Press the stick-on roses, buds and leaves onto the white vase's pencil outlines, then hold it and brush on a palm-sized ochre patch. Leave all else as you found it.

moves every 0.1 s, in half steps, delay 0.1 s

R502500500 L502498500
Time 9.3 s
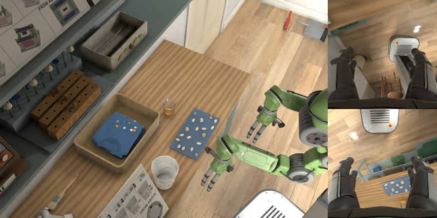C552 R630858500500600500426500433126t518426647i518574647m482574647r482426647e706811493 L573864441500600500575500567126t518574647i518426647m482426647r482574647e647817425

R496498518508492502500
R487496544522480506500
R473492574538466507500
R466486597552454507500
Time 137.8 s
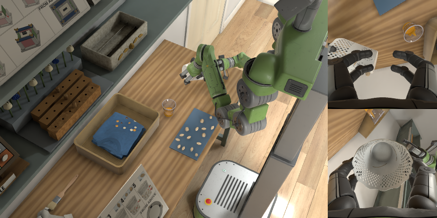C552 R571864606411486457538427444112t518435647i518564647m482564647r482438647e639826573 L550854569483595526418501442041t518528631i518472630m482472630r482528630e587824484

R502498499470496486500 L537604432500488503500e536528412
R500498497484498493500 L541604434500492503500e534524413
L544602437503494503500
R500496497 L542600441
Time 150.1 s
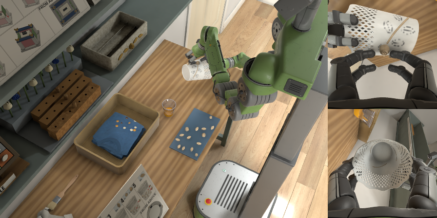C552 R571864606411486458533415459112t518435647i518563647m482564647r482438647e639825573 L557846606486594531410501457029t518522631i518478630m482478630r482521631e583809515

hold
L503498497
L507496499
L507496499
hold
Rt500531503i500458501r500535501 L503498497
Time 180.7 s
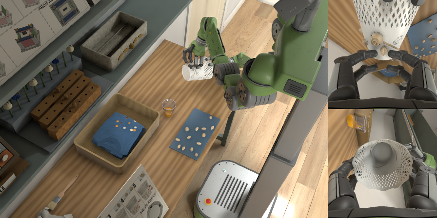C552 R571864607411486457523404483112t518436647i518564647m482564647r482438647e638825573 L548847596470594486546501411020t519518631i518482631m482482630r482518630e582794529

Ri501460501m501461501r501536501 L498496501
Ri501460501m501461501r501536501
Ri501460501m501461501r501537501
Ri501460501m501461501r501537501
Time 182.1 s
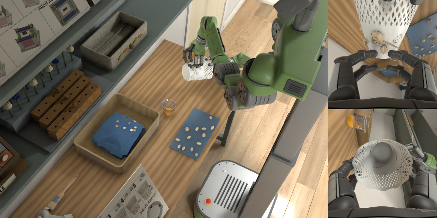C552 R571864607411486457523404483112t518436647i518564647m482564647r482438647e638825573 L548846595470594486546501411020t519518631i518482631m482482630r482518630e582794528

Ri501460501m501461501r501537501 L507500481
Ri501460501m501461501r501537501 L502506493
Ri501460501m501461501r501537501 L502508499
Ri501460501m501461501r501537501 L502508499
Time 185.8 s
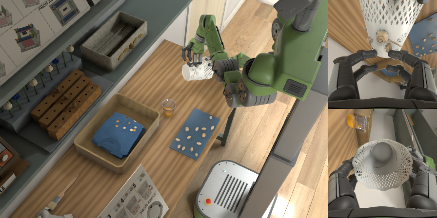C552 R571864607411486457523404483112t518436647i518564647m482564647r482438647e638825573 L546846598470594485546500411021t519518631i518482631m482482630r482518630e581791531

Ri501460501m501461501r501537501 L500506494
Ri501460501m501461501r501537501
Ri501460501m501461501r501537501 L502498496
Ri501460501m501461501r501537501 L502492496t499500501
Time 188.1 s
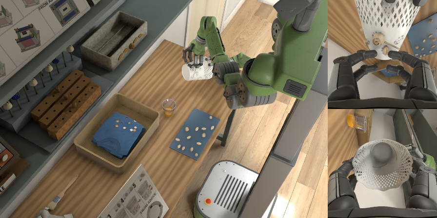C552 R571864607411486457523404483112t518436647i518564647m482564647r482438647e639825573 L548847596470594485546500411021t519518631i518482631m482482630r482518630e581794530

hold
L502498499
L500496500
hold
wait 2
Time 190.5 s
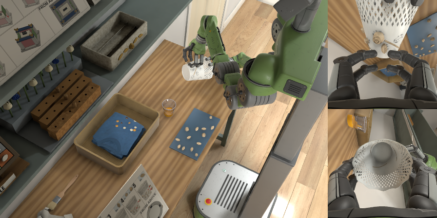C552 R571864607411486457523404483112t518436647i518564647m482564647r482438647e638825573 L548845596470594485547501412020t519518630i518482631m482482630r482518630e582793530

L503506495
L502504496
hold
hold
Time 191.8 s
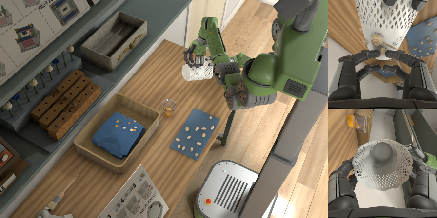C552 R571864607411486457523404483112t518435647i518564647m482564647r482438647e638825573 L549847596470594485550502413009t519513631i518488631m482491630r482508631e582794529

Lt499500500i500501499m500502500r500498500
Lt500496498i500506497m500503497r500497497
Lt500495498i500507497m500504497r500496497
Li500507497
L502496496t500495498m500504498r500496498
L502494496i500508496m500505497r500495497
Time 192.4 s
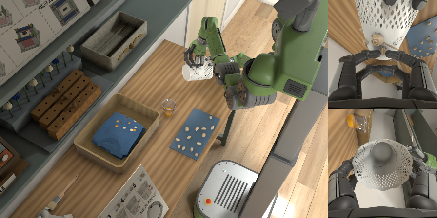C552 R571864607411486457523404483112t518436647i518564647m482564647r482438647e638825573 L549847596470594485550502413008t519513630i518489631m482494629r482506630e582794529

L502490496t500494497i500509495m500506497r500494497
L500486497t500493497i500510495m500507497r500493497
L500486497t500493496i500511494m500507496r500492496
Lt500492496i500512493m500508495r500492495
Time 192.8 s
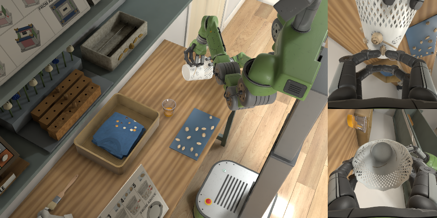C552 R571864607411486457523404483112t518436647i518564647m482564647r482438647e638825573 L549845596470594485550502413008t519512631i518489631m482494630r482506630e582793529

L502496496t500492495i500513492m500509494r500491494
Li500514492m500510494r500490494
hold
hold
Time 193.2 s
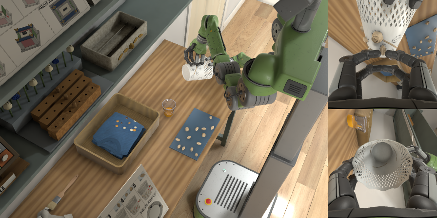C552 R571864607411486457523404483112t518436647i518564647m482564647r482438647e638825573 L549844596470594485550502413008t519512631i518489631m482494629r482506630e582793529

L497504497500510500500
L495510497499520498500
L496512495499516498500
L499506496
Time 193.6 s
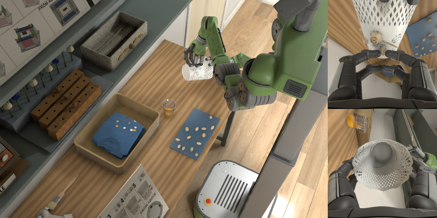C552 R571864607411486457523404483112t518436647i518564647m482564647r482438647e638825573 L548846596470594487542501409008t519512631i518489631m482494629r482506630e582795528

L500504497
hold
hold
hold
L502498496t500493496i500511494m500508495r500492495
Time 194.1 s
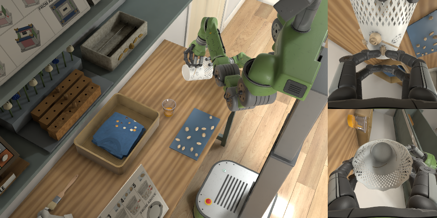C552 R571864607411486457523404483112t518435647i518564647m482564647r482438647e639825573 L548847596470594487542501409008t519512631i518489631m482494629r482506630e582795528

L502496496t500498499i500504499m500503499r500497499
Lt500501500i500499500m500499500r500501500
Lt500502500
L498492494t500503500i500497500m500498500r500502500
L498486491t500503500i500497500m500498500r500502500
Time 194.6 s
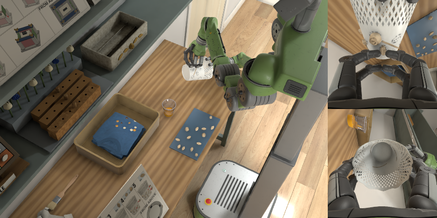C552 R571864607411486457523404483112t518436647i518564647m482564647r482438647e638825573 L548846596470594487542501409010t519514631i518489631m482493630r482507630e582795528

L501488483t500505500i500494500m500491500r500509500
L506496476i500495499m500491500r500510500
L506502479t500502499
L504504489
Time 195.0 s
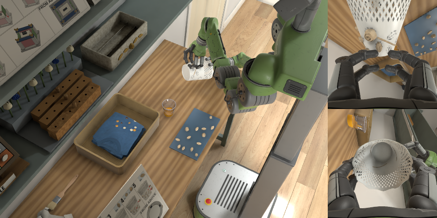C552 R571864607411486457523404483112t518436647i518564647m482564647r482438647e638825573 L548845592470594487542501409020t519519631i518483631m482484630r482516630e582797525

L502508496m500498501
L502508499
hold
hold
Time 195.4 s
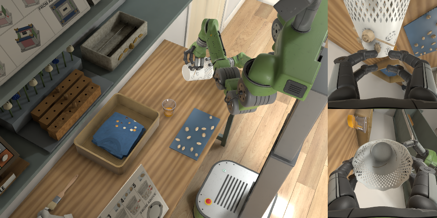C552 R571864607411486457523404483112t518435647i518564647m482564647r482438647e638825573 L548846592470594487542501409020t519519630i518483630m482482631r482518630e582797525

L502494496i500499501
L500490497
L498490504i500499501
L498496513
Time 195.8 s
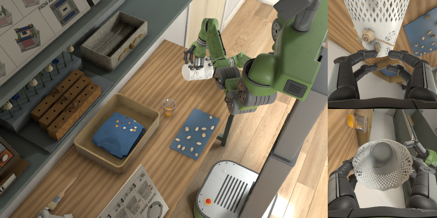C552 R571864606411486457523404483112t518436647i518564647m482564647r482438647e638825573 L548845593470594487542501409021t519519630i518482631m482482631r482518630e582796526

L499504508
L500508503
L502508496
hold
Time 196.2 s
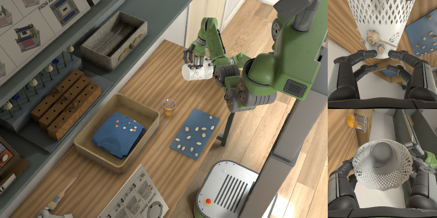C552 R571864607411486457523404483112t518436647i518564647m482564647r482438647e638825573 L548847595470594486542501409021t519519630i518482631m482482631r482518630e582796527

hold
hold
hold
L503498495502502499500
L504498492
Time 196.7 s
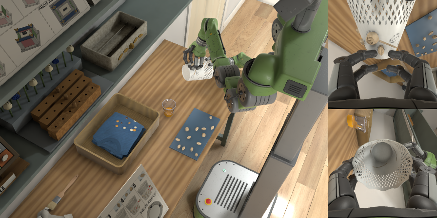C552 R571864607411486457523404483112t518436647i518564647m482564647r482438647e638825573 L548847594470594487542501409021t519519630i518482631m482482631r482518630e582796527

hold
L502496493
hold
hold
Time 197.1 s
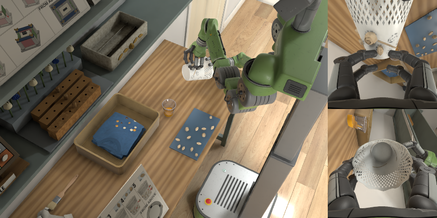C552 R571864606411486457523404483112t518436647i518564647m482564647r482438647e638825573 L548847594470595488541501409021t519519630i518482631m482482631r482518630e582797526

hold
L500494500
L495490504
L490490513
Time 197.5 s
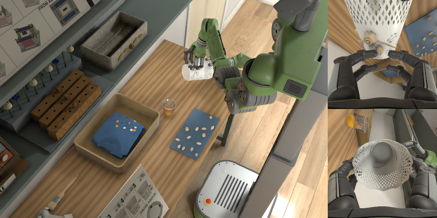C552 R571864607411486457523404483112t518436647i518564647m482564647r482438647e638825573 L548846594470595487541501409021t519519630i518482631m482482631r482518630e582796526

L484492521
L487496516
L494502505
L500508497
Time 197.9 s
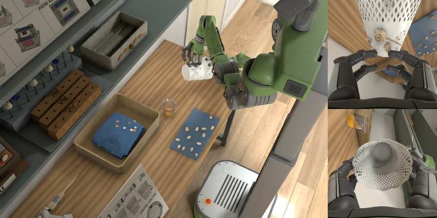C552 R571864607411486457523404483112t518436647i518564647m482564647r482438647e638825573 L546845598470595487541501409021t519519630i518482631m482482631r482518630e581793530

L502506496
hold
Lt500499501
L502494496
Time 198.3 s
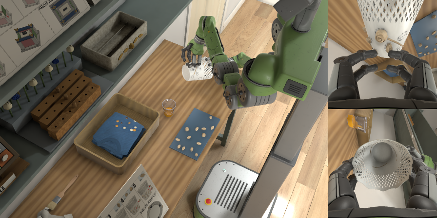C552 R571864606411486457523404483112t518435647i518563647m482564647r482438647e639825573 L546846598470595487541501409021t519518630i518482631m482482631r482518630e581793530

L503490495
L508492488t499500501
L513498481
L510506484
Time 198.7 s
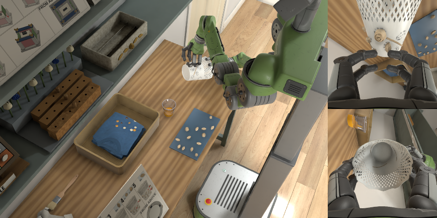C552 R571864607411486457523404483112t518436647i518564647m482564647r482438647e638825573 L547845597470595487541501409020t518518631i518482631m482482631r482518630e581794528

L505508490
L500506497
hold
hold
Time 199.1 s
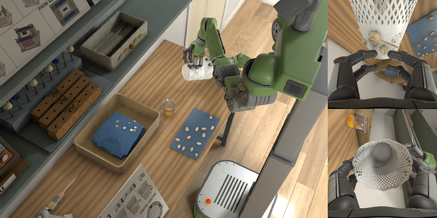C552 R571864606411486457523404483112t518436647i518564647m482564647r482438647e638825573 L547847595470595488541501409020t518518631i518482631m482482631r482518630e582795528

hold
L502498496
hold
hold
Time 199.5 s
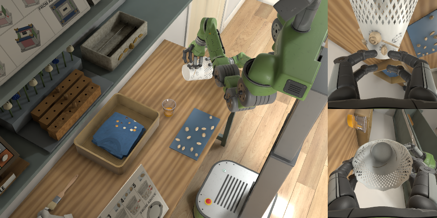C552 R571864607411486457523404483112t518436647i518564647m482564647r482438647e638825573 L547847595470595487541501409020t518518631i518482631m482482631r482518630e582795528

hold
L500498500
L500498503
L500496503
hold
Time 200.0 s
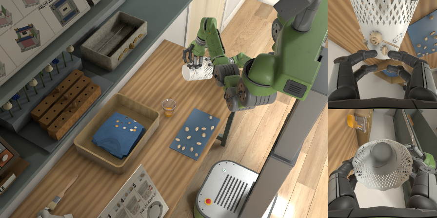C552 R571864607411486457523404483112t518436647i518564647m482564647r482438647e638825573 L547847596470595487541501409021t518518631i518482631m482482631r482518630e581795528

L502498499
L500498497
hold
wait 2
L503494495
